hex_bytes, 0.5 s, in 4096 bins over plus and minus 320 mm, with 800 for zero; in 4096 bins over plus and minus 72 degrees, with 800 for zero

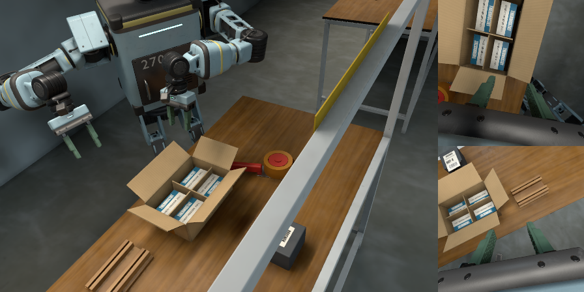R -460 648 793, 34 86 -37, -74 0 -68, 58. L -205 706 960, -9 98 -15, -84 0 54, 58. Base. Camera 967, -6 65 76, 100 10 0

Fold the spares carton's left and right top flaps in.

8387E588E8137EA7DA79E79A7B082480084780079F7FF801800
